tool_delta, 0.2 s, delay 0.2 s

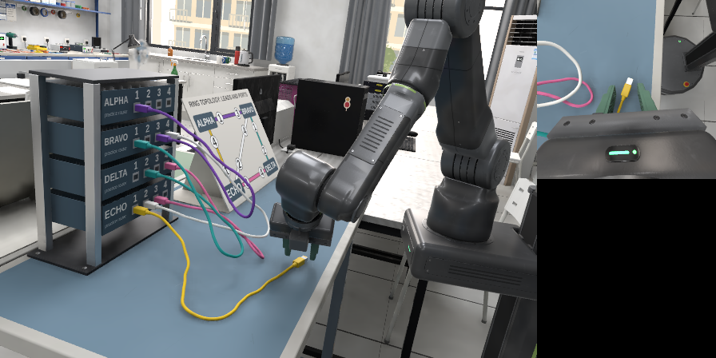R 104 380 778, 12 82 56, 98 -1 -19, 38. Camera 414, 3 29 96, 99 -11 0

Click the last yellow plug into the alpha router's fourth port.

R492500513501500499500
